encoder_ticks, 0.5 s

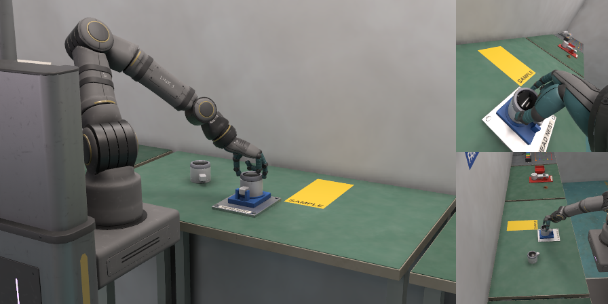R joints -63 38 -77 131 26 11 61, 454 -129 78, 34 6 -94, 18 -98 0, 37, tips 13 5 104, 13 72 105, 5 37 59. Torso joints 503. Base. Camera -1007 -917 598, 83 49 -27, 51 -86 0
1335,2482,1174,3541,2343,2172,2740,37,13,5,104,13,72,105,5,37,59,503,0,0,2048

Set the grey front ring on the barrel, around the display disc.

1313,2484,1150,3541,2339,2187,2742,43,13,2,104,13,76,105,5,37,59,503,0,0,2048
